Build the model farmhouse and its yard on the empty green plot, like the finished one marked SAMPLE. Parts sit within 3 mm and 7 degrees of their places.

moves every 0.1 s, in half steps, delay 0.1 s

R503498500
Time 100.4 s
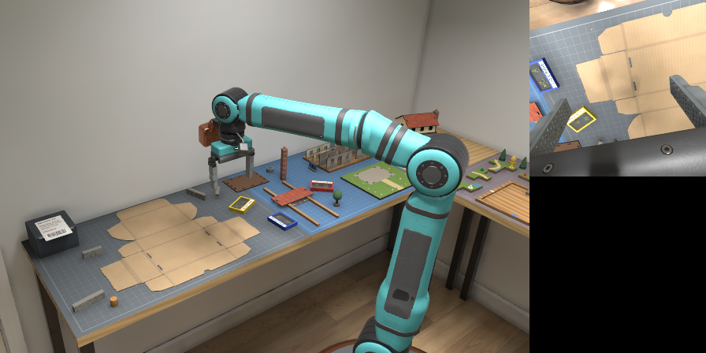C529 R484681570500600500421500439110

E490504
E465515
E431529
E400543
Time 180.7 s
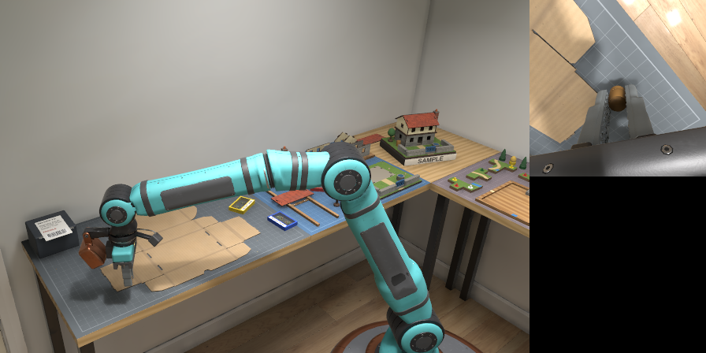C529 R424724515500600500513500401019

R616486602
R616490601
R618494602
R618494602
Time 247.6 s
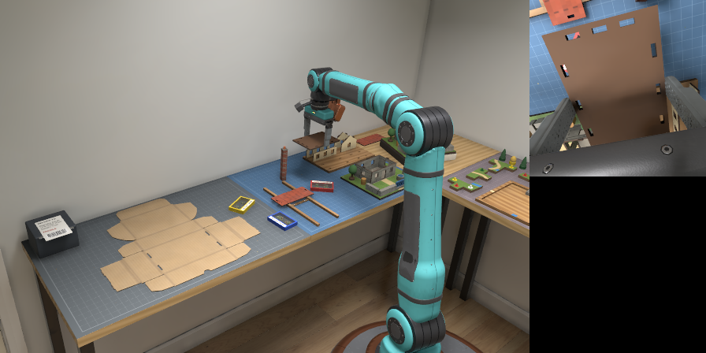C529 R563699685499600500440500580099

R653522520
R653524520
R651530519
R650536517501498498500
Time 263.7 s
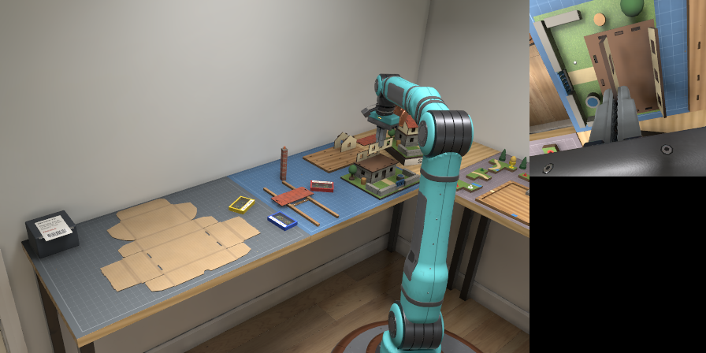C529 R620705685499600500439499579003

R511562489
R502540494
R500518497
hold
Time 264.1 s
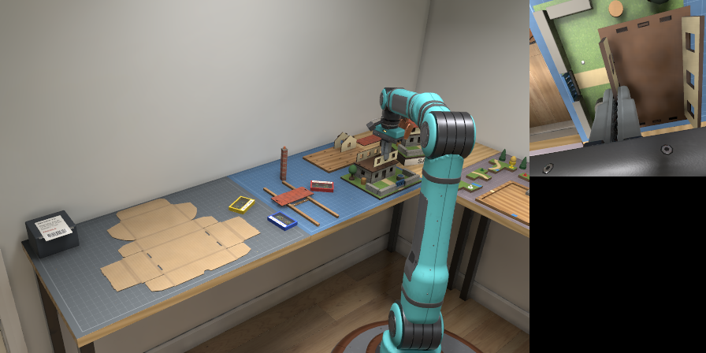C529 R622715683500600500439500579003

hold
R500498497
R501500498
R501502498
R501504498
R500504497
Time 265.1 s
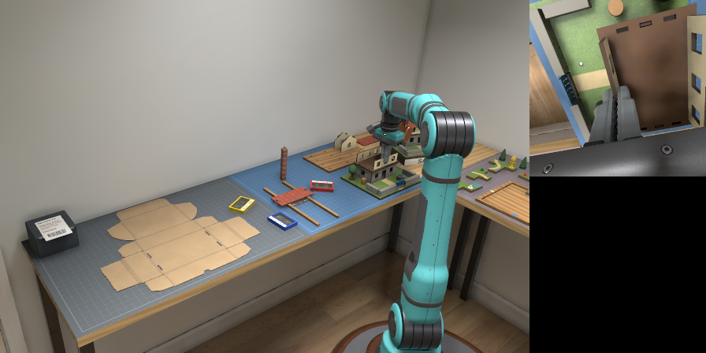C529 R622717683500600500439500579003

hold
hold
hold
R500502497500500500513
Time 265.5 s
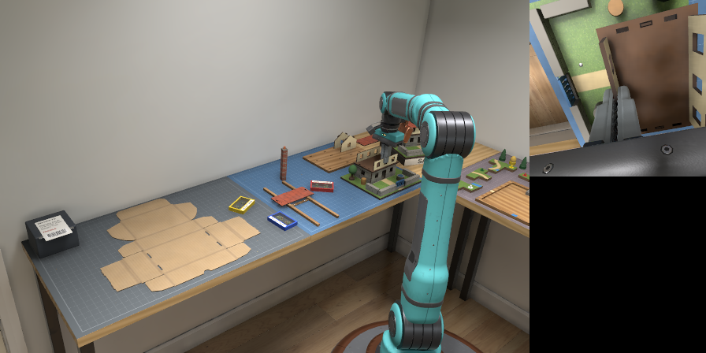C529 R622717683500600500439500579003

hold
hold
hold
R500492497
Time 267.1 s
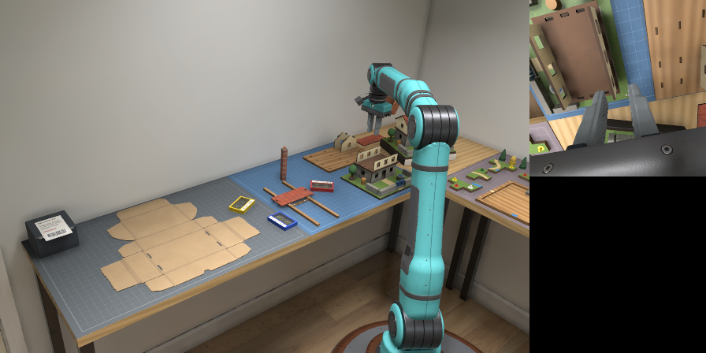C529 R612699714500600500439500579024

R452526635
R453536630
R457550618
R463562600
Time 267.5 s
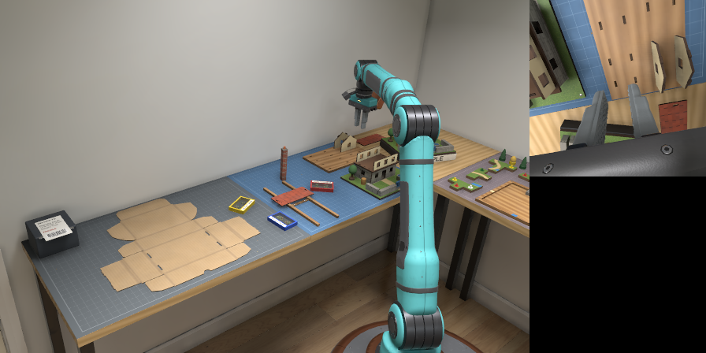C529 R603704738500600500439500579024

R476564565
R487554533
R495532509
hold
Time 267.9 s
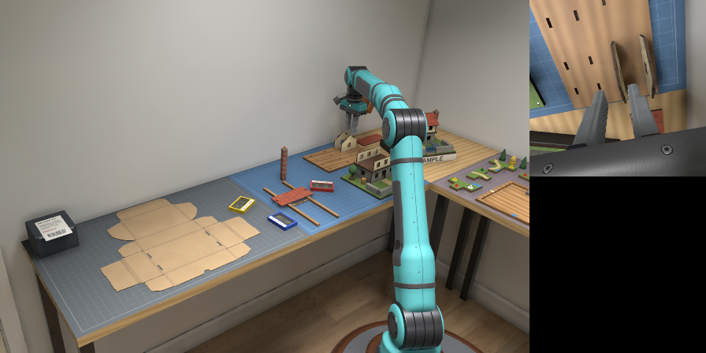C529 R599715749500600500439500579024

hold
hold
R500498497
R500500497
R500506497
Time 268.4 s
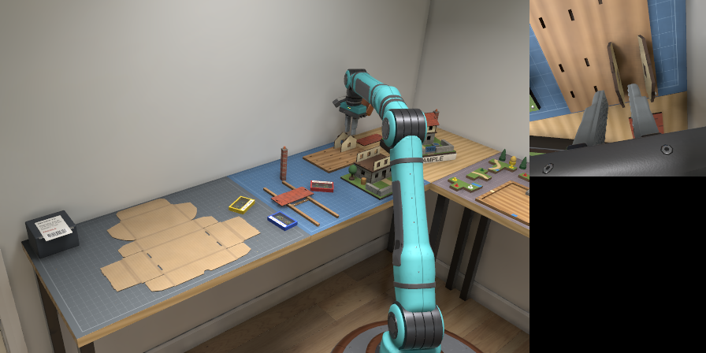C529 R599716749500600500439500579024

R500514497
R499522494
R499528494
R500528497
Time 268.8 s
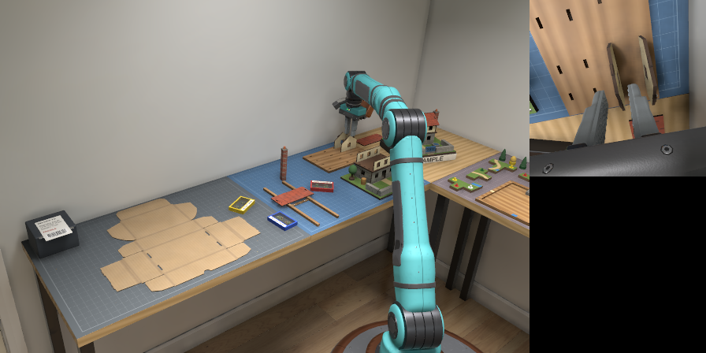C529 R599720749500600500439500579024

R500524497
R500518497
R500510497
hold
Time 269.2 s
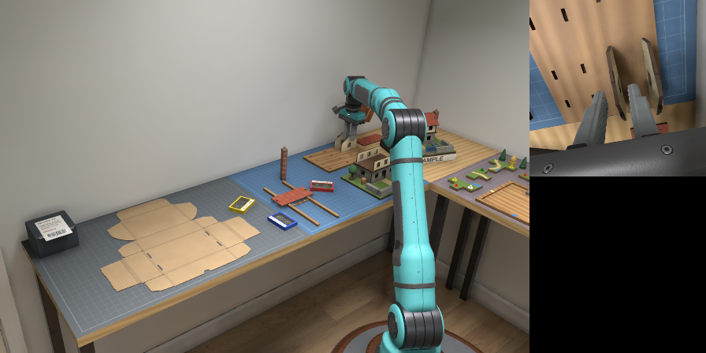C529 R599724749500600500439500579024

hold
hold
hold
R500496497500500500476
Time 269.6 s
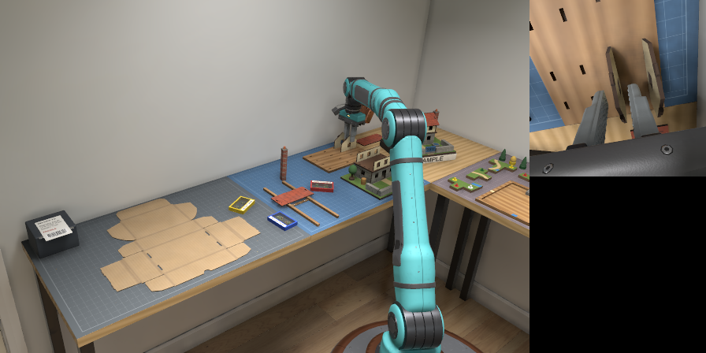C529 R599725749500600500439500579024

hold
hold
hold
R500486497
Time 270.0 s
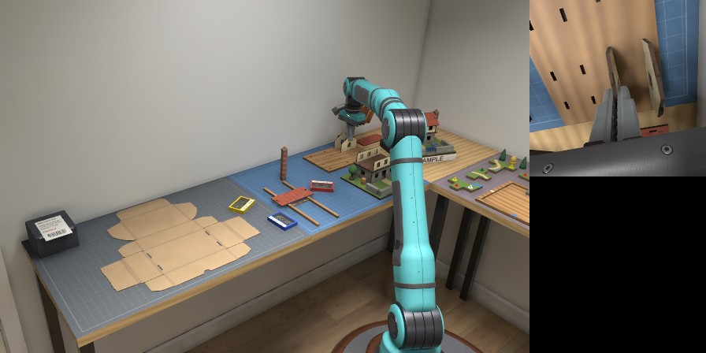C529 R599725749500600500439500579003

R500466497
R495440484500494500500
R488416460500484500500
R475408428500468500500
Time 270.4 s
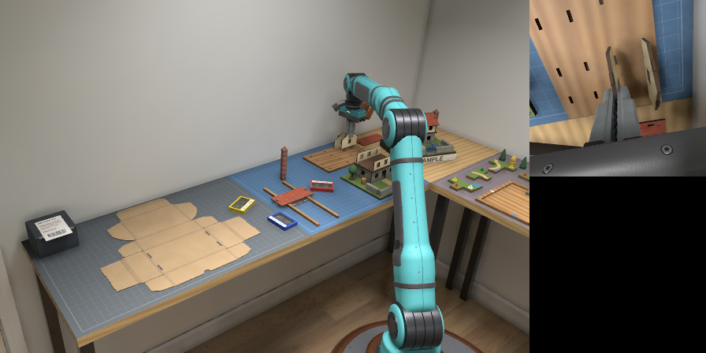C529 R599717747500600500436500577003

R465412398500448500500
R460430380500432500500
R464446376500422500500
R472456379500418500500
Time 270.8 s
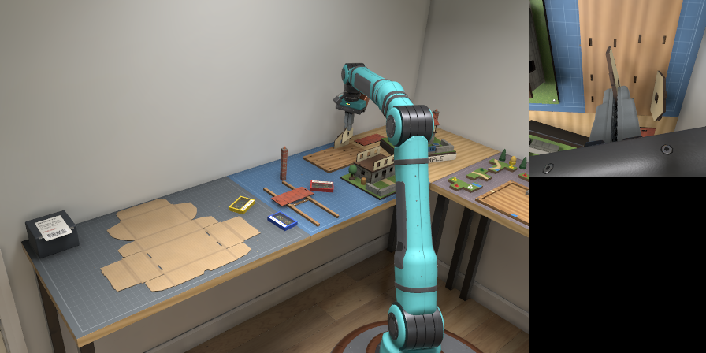C529 R592704728500600500413500549003

R482462384500416500500
R494462386500416500500
R505462387500416500500
R517462385500416500500
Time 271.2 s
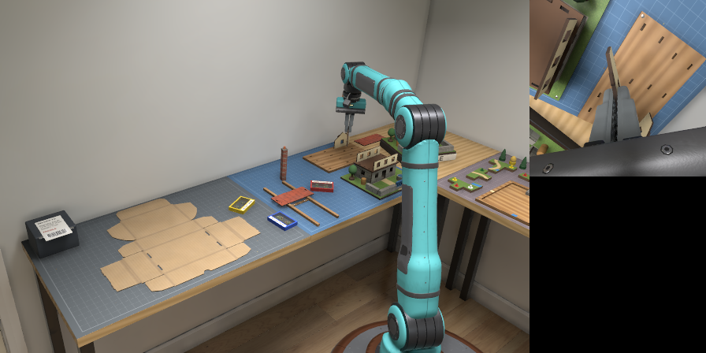C529 R591698708500600500400500501003

R529464380500414500500
R539474380498420500500
R546492386498430500500
R545524408498446499500
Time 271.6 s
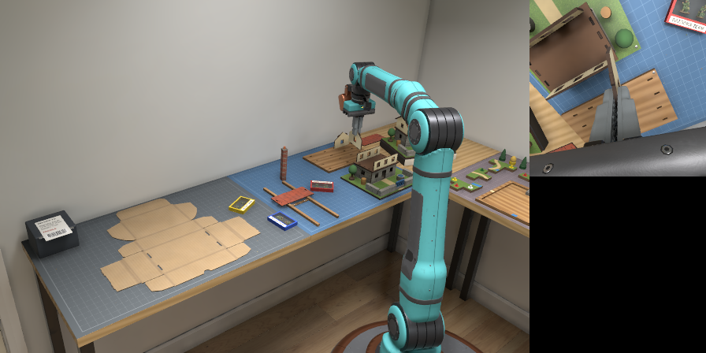C529 R597694688500600500411500454003

R538558441500464500500
R530576471500480500500
R520574492500490500500
R512552501
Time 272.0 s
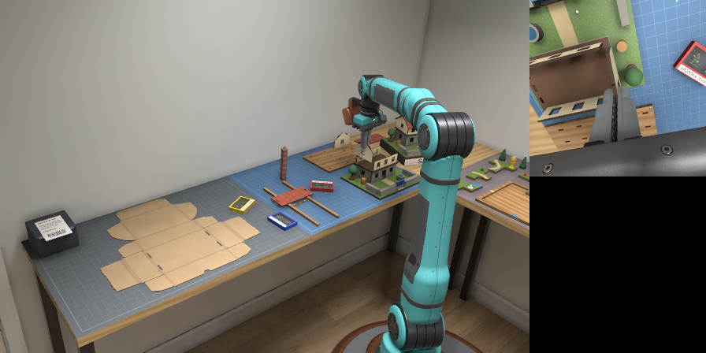C529 R602705681500600500420500440003

R504526501
hold
hold
hold
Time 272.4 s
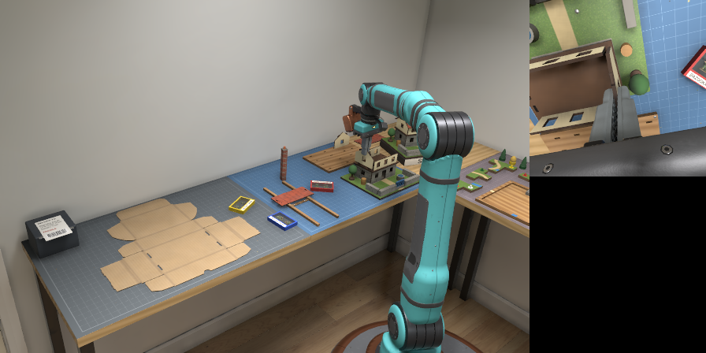C529 R603709681500600500421500439003

R503498500
R506498499
R506498499
R503498500
R501500498
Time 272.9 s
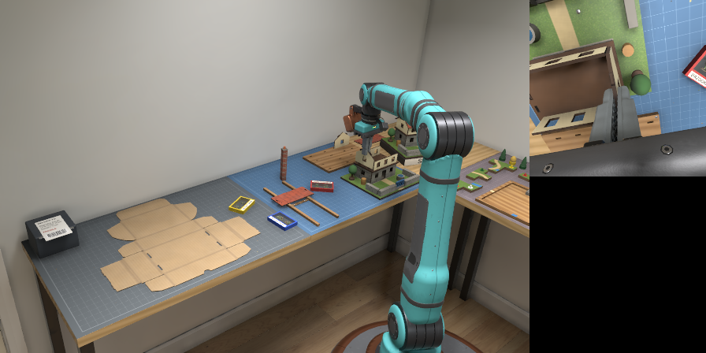C529 R604709682500600500421500439003

R500502497
R500504497
R500506497
R500506497
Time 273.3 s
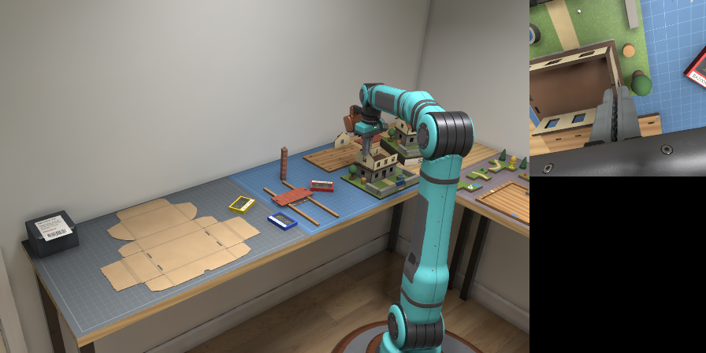C529 R604710682500600500421500439003

R500508497
hold
hold
hold
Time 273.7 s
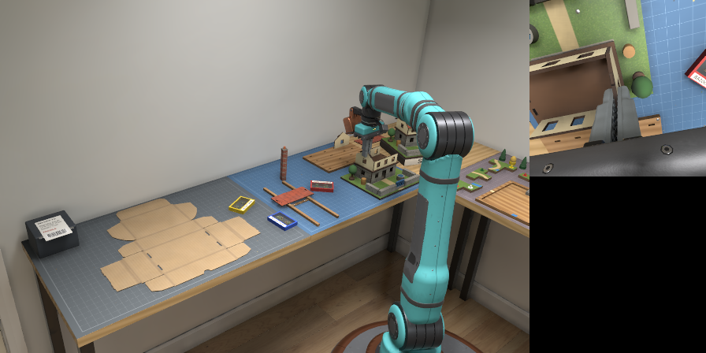C529 R604711682500600500421500439003

hold
hold
hold
R500500497500500500513
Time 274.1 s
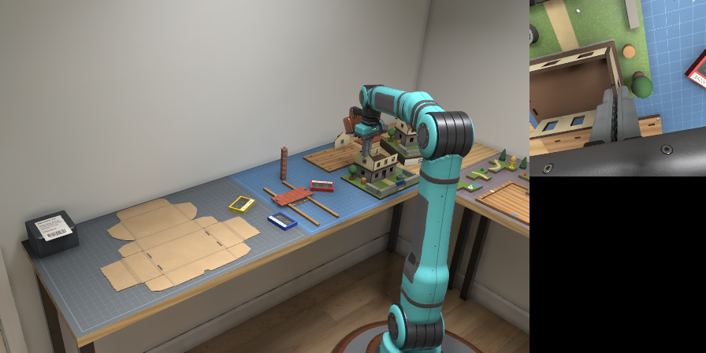C529 R604711682500600500421500439003

hold
hold
hold
R500494497
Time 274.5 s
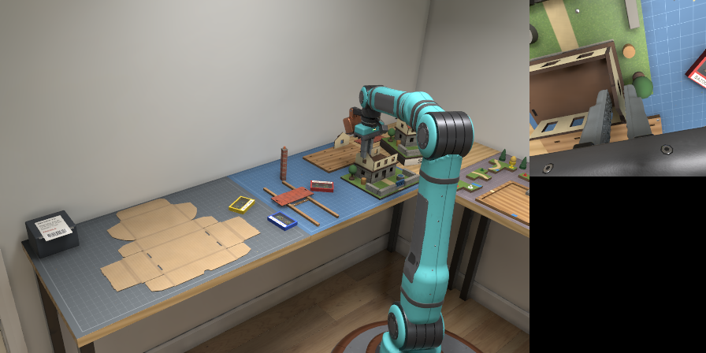C529 R604711682500600500421500439016

R500480497
R500462500500500500508
R500444507500496500500
R496438522500490500500
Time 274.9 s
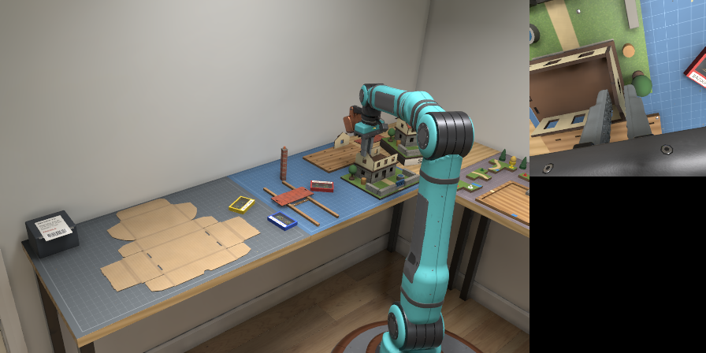C529 R604708682500600500421500439024

R492450557500476500500
R486466591500458500500
R483484618500440500500
R482498626500428500500
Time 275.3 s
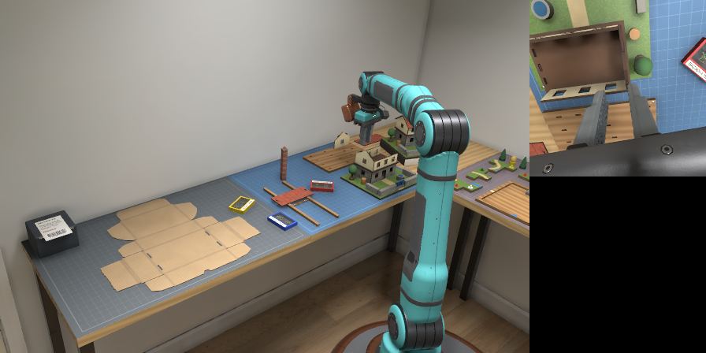C529 R602700693500600500432500427024

R482504622500422500500
R482506615500418500500
R485504608500418500500
R484504607503418501500
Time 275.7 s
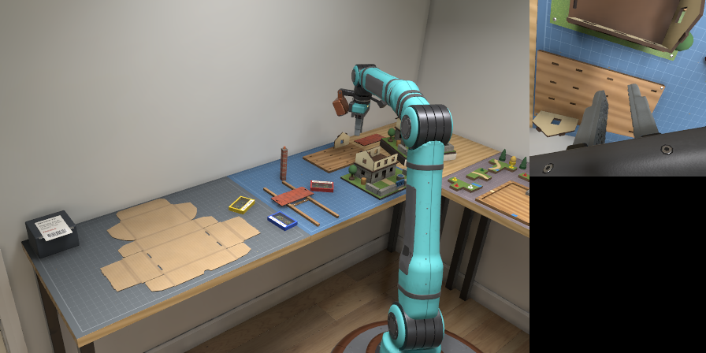C529 R599701714500600499473499404024

R484506608502418502500
R483510610502418500500
R482518617500420500500
R482528623500422500500
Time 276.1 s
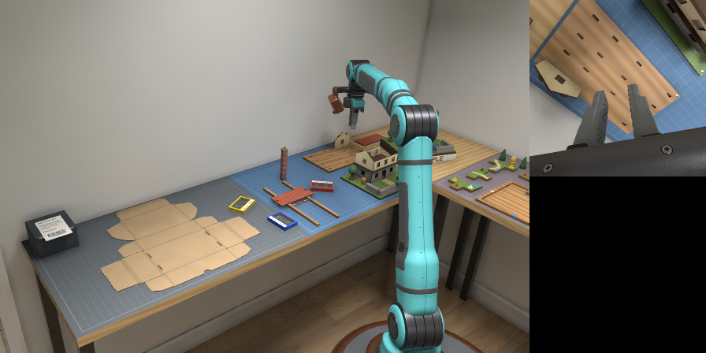C529 R596702734500600500522500402024

R482544618500434500500
R486556605502448501500
R489558569503468499500
R495552537501484498500
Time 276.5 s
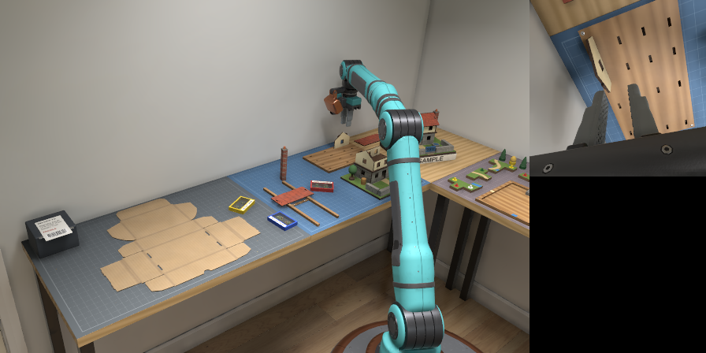C529 R593711754500600500557500418024

R497532510501494498500
hold
hold
hold
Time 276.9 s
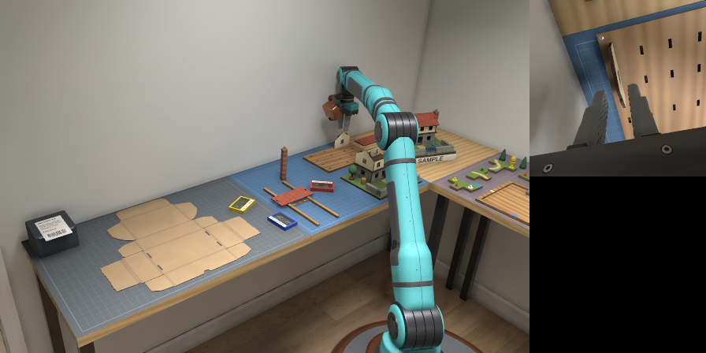C529 R593717757500600500561500421024

R500504497
R500514497
R500524497
R500528497
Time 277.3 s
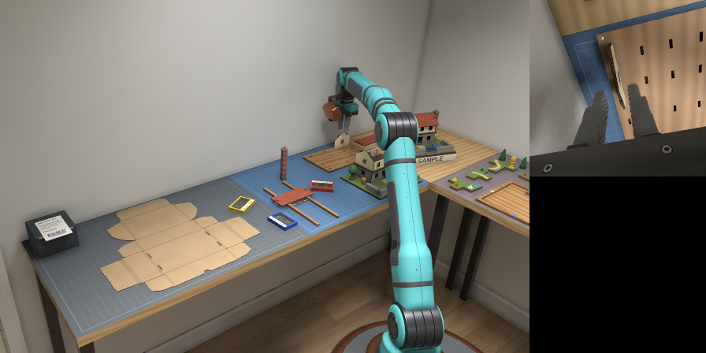C529 R593718757500600500561500421024

R500528497
R500524497
R500516497
R501510498
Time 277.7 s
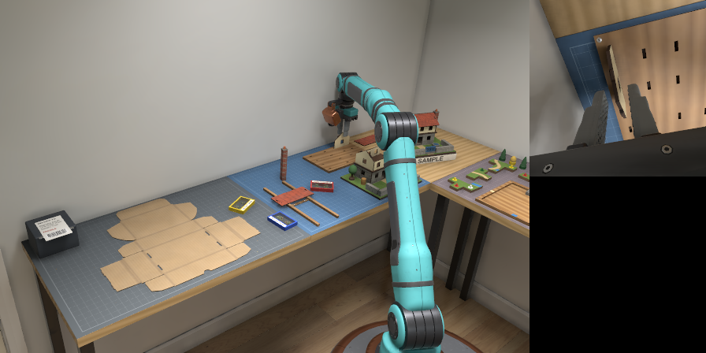C529 R593723757500600500561500421024

hold
hold
hold
hold
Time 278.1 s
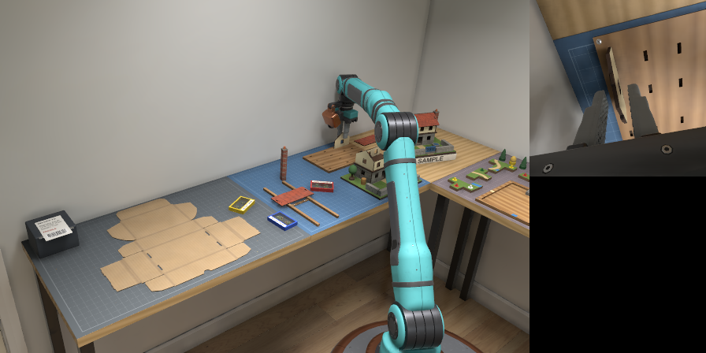C529 R593725757500600500561500421024

R500496497500500500476
hold
hold
hold
R500486497
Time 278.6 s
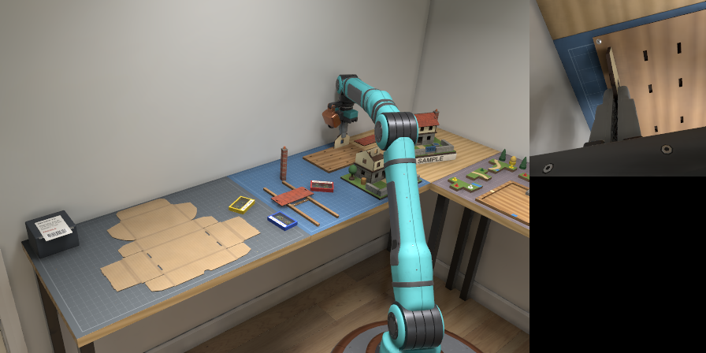C529 R593725757500600500561500421003

R501470496
R509444484500508500500
R524422465502518501500
R544410441502536501500
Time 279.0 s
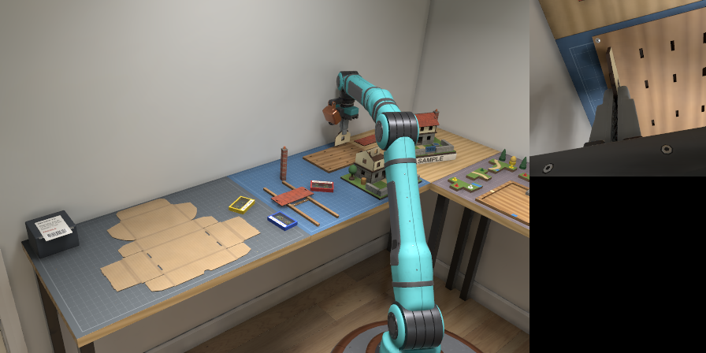C529 R595718755500600500557500418003

R562414421500554500500
R569426411500568500500
R570440410498576499500
R567452414500580500500
